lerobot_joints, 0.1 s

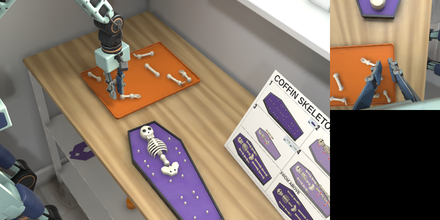R joints 29 38 23 116 -28 30 -86, 461 -74 883, 1 0 -100, -99 -17 -1, 21. Torso joints 410. Base. Camera -65 -1081 1930, 41 57 -71, 81 -58 1
{"j1.pos": 28.7, "j2.pos": 38.3, "j3.pos": 22.7, "j4.pos": 116.0, "j5.pos": -28.2, "j6.pos": 30.3, "j7.pos": -85.5, "grip.pos": 15, "t1.pos": 409.8, "forward.pos": 0.0, "left.pos": 0.0, "turn_left.pos": 0.0}

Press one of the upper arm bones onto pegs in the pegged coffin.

{"j1.pos": 20.8, "j2.pos": 38.4, "j3.pos": 23.5, "j4.pos": 116.1, "j5.pos": -28.4, "j6.pos": 30.8, "j7.pos": -80.4, "grip.pos": 15, "t1.pos": 409.7, "forward.pos": 0.0, "left.pos": 0.1, "turn_left.pos": 0.0}
